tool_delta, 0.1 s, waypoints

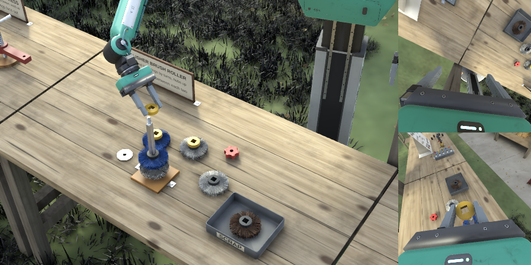R -181 1211 1416, 49 61 -62, -78 0 -62, 42. L 544 1032 1280, 0 100 0, -95 0 32, 110. Camera 1518, -2 68 73, 100 3 0

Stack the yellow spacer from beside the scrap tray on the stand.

R482509500500500500490
